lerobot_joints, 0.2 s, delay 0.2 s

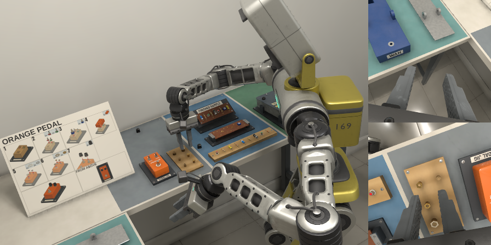R joints 68 35 -66 101 -103 101 -54, 441 -130 103, -2 6 -100, 91 42 0, 25. L joints 82 84 -90 137 -136 55 60, 438 277 162, 73 -10 -68, -14 -99 0, 39. Torso joints 431. Base. Camera 255 1098 982, 12 -84 -53, -99 -6 -14
{"right_j1.pos": 68.2, "right_j2.pos": 34.9, "right_j3.pos": -65.8, "right_j4.pos": 100.8, "right_j5.pos": -102.7, "right_j6.pos": 101.4, "right_j7.pos": -53.9, "right_grip.pos": 23, "left_j1.pos": 82.5, "left_j2.pos": 84.3, "left_j3.pos": -90.2, "left_j4.pos": 137.4, "left_j5.pos": -135.9, "left_j6.pos": 55.3, "left_j7.pos": 59.8, "left_grip.pos": 36, "t1.pos": 431.1, "forward.pos": 0.0, "left.pos": 0.0, "turn_left.pos": 0.0}

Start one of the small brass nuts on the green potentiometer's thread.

{"right_j1.pos": 65.8, "right_j2.pos": 37.0, "right_j3.pos": -70.5, "right_j4.pos": 105.6, "right_j5.pos": -107.3, "right_j6.pos": 99.0, "right_j7.pos": -56.5, "right_grip.pos": 23, "left_j1.pos": 82.5, "left_j2.pos": 84.3, "left_j3.pos": -90.2, "left_j4.pos": 137.4, "left_j5.pos": -135.9, "left_j6.pos": 55.2, "left_j7.pos": 59.8, "left_grip.pos": 36, "t1.pos": 431.5, "forward.pos": 0.0, "left.pos": 0.0, "turn_left.pos": 0.0}
